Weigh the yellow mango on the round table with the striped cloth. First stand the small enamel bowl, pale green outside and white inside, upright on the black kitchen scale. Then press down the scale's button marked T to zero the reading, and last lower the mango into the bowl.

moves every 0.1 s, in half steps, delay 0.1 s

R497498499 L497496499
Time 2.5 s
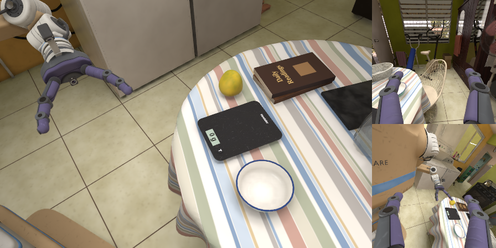C552 R413530266498529596590460514126t500426646i500574647e367508162 L450580329552507415415497447126t500575646i500426647e358573380

Lt500502499i500498499
Lt500510494i500490495
Lt500519488i500480489
L497498499t500523483i500476484
Lt500518485i500481486
Lt500509491
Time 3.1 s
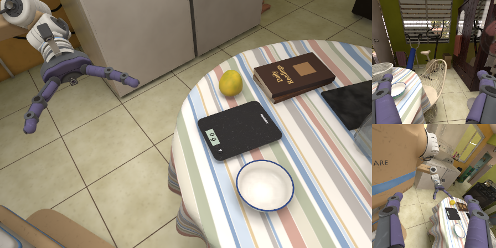C552 R413530266498529596591460514126t500426646i500574647e367509162 L449580329552507415415497447126t500596632i500405635e358573380

Lt500503497i500495496
hold
Lt500499501i500501501
L508502498501498502500t500488510i500513508
L523508496502494503500
L544518493507488508500t500487510i500512507
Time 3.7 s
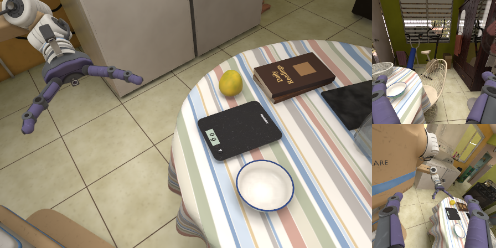C552 R413530266498529596590460514126t500426646i500574647e367509162 L451581329553508416416497446126t500595632i500405634e359573380

L564528491510482513500t500489508i500510507
L578536487513476518500t500495504i500505504
L585538488516472520500t500496503i500505503
L585536488516472520500t500498501i500505502
L584536486516470520500t500492503i500513505
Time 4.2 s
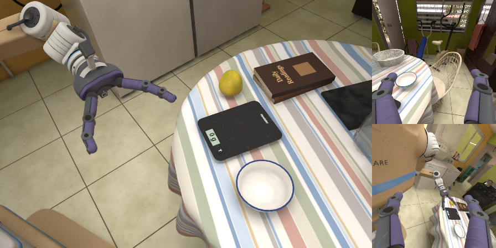C552 R413530266498529596591460514126t500426646i500574647e367508162 L471590327566524428428492431126t500583641i500416641e369580376

L580534486516470520500t500498501i500503502
L578534487517470522500t500494503i500509504
L578536487517470522500t500503499i500495499
L575538489516470523500
L575542489515470521500
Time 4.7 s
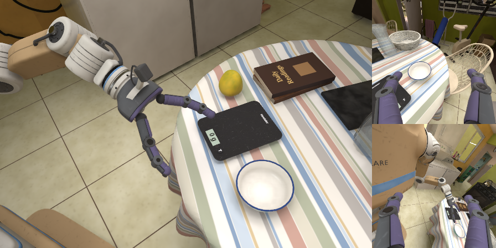C552 R413530266498529596591460514126t500426646i500574647e367508162 L495603324575549454453491412126t500580643i500421644e392587366

L578546487516470520500
L579552484517470522500i500499499
L579558484517470522500
L573560486514472520500
L563556489512476516500
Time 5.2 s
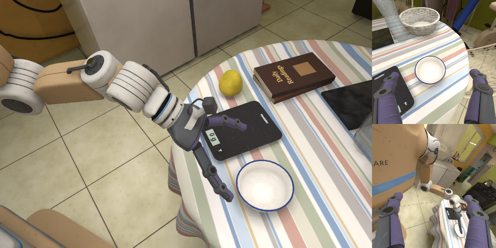C552 R413530266498529596591460514126t500426646i500574647e367508162 L515617321572566479475496403126t500582642i500419643e407588353

L548542495510484510500
L531528498507492505500
L518514499
L511506498
L503502498500498500500
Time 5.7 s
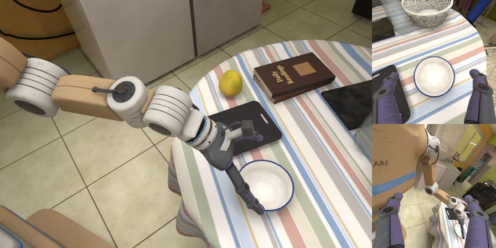C552 R413530266498529596590460514126t500426646i500574647e367508162 L525626320569572490485500401126t500582642i500419642e420584348

hold
hold
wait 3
L496494500
L496492500
hold
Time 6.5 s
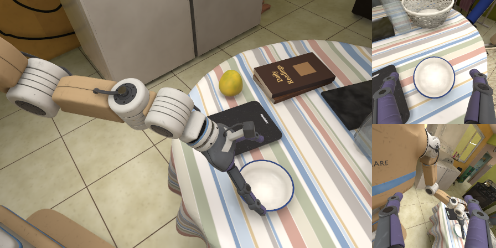C552 R413530266498529596591460514126t500426646i500574647e367508162 L525626320569572490486500401126t500582642i500419642e420584347

hold
hold
L502510499
L508524498
L515542498
L517552497e528486488
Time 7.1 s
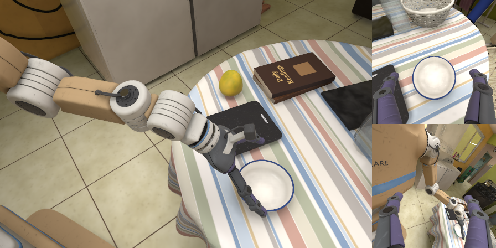C552 R413530266498529596591460514126t500426646i500574647e367508162 L526630320569572490486500401126t500582642i500419642e422583346

L515548498
L512536500
L506522499
L502510496
L499502498
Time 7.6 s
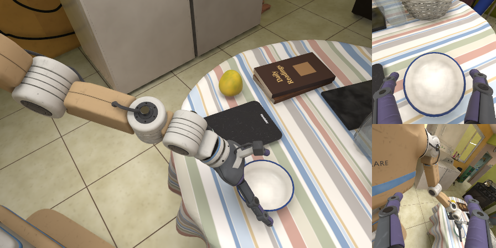C552 R413530266498529596591460514126t500426646i500574647e367508162 L530641319569572490486500401126t500582642i500419642e426581344

hold
hold
Lt500487504i500512504
hold
hold
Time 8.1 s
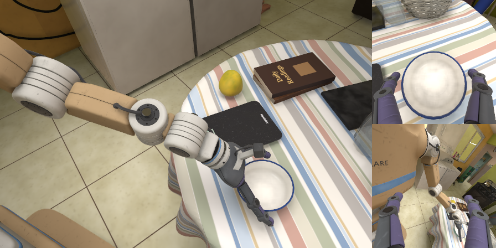C552 R413530266498529596591460514126t500426646i500574647e367508162 L530642319569572490486500401126t500575644i500424644e427580343

Lt500497501i500513502
Li500514501
Lt500498500i500513500
Lt500495501i500500501
Lt500492503i500507502
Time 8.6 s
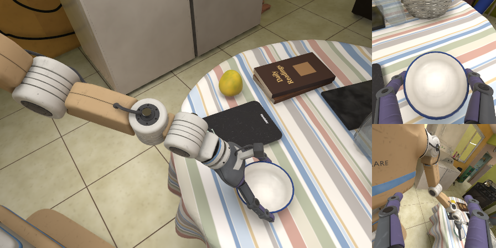C552 R413530266498529596591460514126t500426646i500574647e367508162 L530642319569572490486500401114t500570646i500439646e427580343

Lt500485504i500521503
Lt500483504i500532502
hold
Lt500480502i500532500
Li500531500
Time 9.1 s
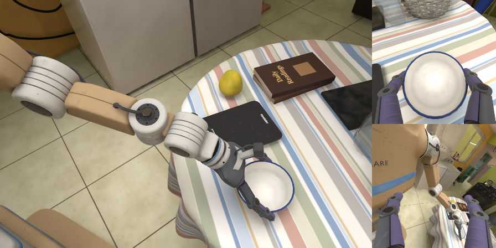C552 R413530266498529596591460514126t500426646i500574647e367508162 L530641319569572490486500401111t500567647i500439647e427580343

hold
hold
L497488499
L497480499
L498468501
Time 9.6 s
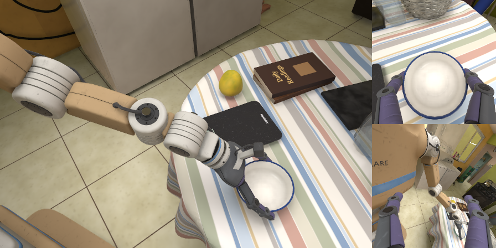C552 R413530266498529596591460514126t500426646i500574647e367508162 L530641319569572490486500401111t500566646i500439647e427580343

L498460501
L497460499
L497466499
L497478499
L497484499
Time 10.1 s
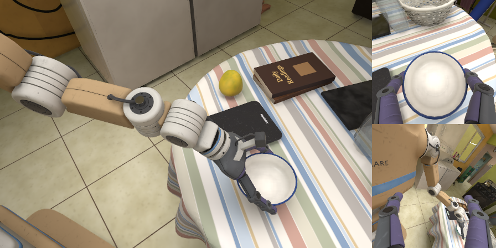C552 R413530266498529596591460514126t500426646i500574647e367508162 L530633319569572490486500401111t500566646i500439647e425581345

hold
hold
hold
L496494514
L495494531500496500500
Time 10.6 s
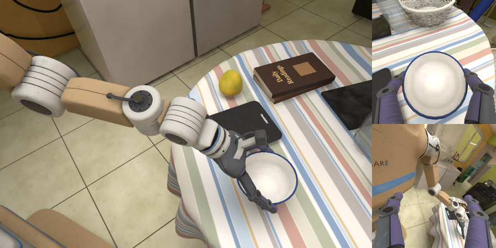C552 R413530266498529596591460514126t500426646i500574647e367508162 L530632320569572490486500401111t500566646i500439647e425581346

L492494553500492500500
L490494571500488500500
L489494585500486500500e487500538
L488494595500484500500
L487494598500482500500
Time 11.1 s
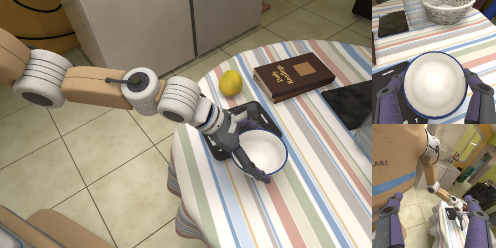C552 R413530266498529596590460514126t500426646i500574647e367508162 L528631337569572496495500400111t500566646i500439647e422582352

L487492598502482499500
L487496593502486499500
L489504589500488500500
L491516568
L491524544
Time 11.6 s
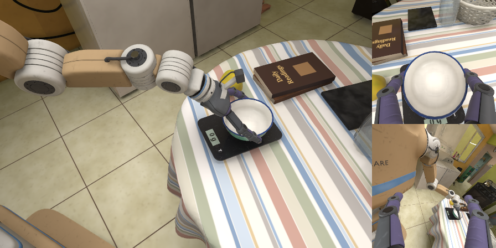C552 R413530266498529596591460514126t500426646i500574647e367508162 L525633364569572505509499400111t500566646i500439647e418582361

L494522522
L496516509
L498508501
L497504499
hold
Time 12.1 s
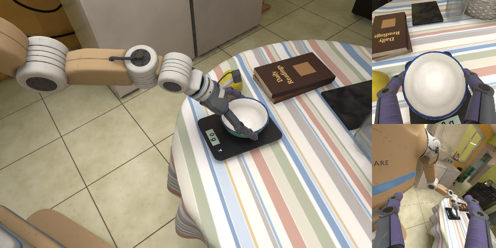C552 R413530266498529596591460514126t500426646i500574647e367508162 L525638367569572506509500400111t500566646i500439647e418581362

hold
hold
L497496499t500485503i500525502
Lt500494501i500510501
L497494499t500501500i500499500
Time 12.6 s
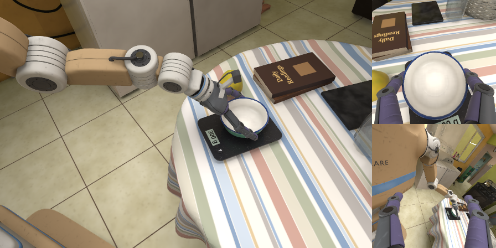C552 R413530266498529596591460514126t500426646i500574647e367508162 L525638367569572506509500400111t500566646i500438647e418581362

Lt500503500i500497500
L497492499t500504500i500496500
L496492498t500511498i500484498e501498506
L485488497t500514495i500482495
L469486499503502501500t500508497i500488496
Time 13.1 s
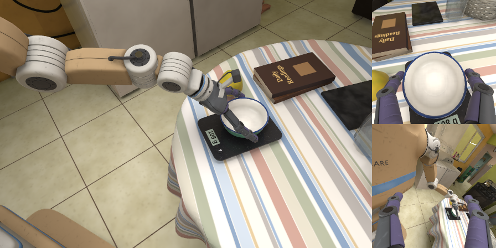C552 R413530266498529596591460514126t500426646i500574647e367508162 L525637367569572506509500400126t500576645i500425646e418581362

L455482498506508503500t500503498i500496498
L445482497512516505500
L444486503516522507500
L453496506517522509500
L468504509513516506500
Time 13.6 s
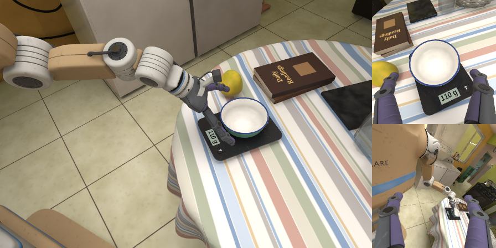C552 R413530266498529596590460514126t500426646i500574647e367508162 L512634367566575505496509401126t500582642i500418642e407584367

L481508511507510505500
L489508509504506502500
L496504505
L497500502
hold
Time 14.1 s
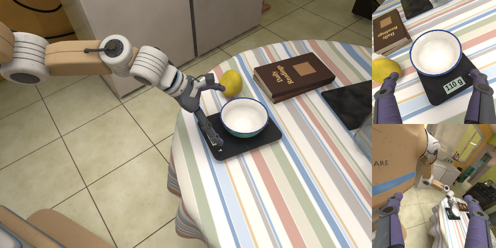C552 R413530266498529596591460514126t500426646i500574647e367509162 L509637369564576504489514402126t500582642i500418642e404583370

hold
hold
L500506500
L501518502
L501524502
L498524501
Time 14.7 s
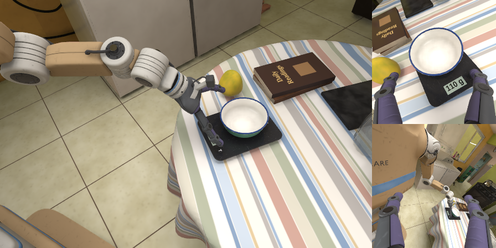C552 R413530266498529596591460514126t500426646i500574647e367509162 L509639369564576504489514402126t500582642i500418642e405583370

L497522499
L497518499
L496512500
hold
Lt500499501
